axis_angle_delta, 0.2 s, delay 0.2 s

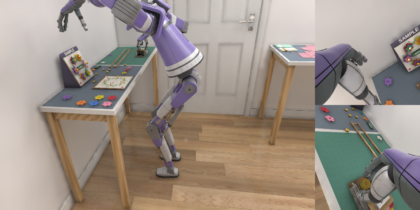R 268 -488 866, 1 0 -100, 82 57 1, 31, tips 15 24 124, 24 70 125, 6 70 125, -10 40 65. L 399 325 1180, 0 0 -100, -100 0 0, 96, tips 15 12 123, 21 -106 124, 4 -106 125, -13 -107 122. Base. Camera -210 1368 1346, 17 -86 -48, -98 -17 -5

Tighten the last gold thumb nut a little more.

right position: 1.4 0.0 1.7; gripper: 3.1; thumb: -0.1 0.0 0.0; index: 0.0 0.0 0.0; middle: 0.0 0.0 0.0; ring: 0.0 0.0 0.0
base: 0.0 0.0 0.0
